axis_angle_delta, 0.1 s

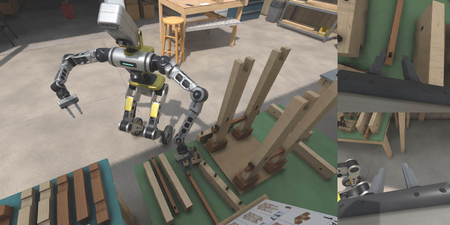R 419 -248 314, 32 66 -68, 91 -41 2, 39. L 442 509 87, 46 43 -78, 71 -71 2, 39. Base. Camera 934 563 1077, -67 -24 -71, -33 94 -1

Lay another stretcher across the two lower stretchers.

right position: 0.0 0.0 0.0
left position: -0.1 0.6 -0.9; rotation: 0.88 -0.48 0.00 3.4
base: 0.0 0.0 0.0
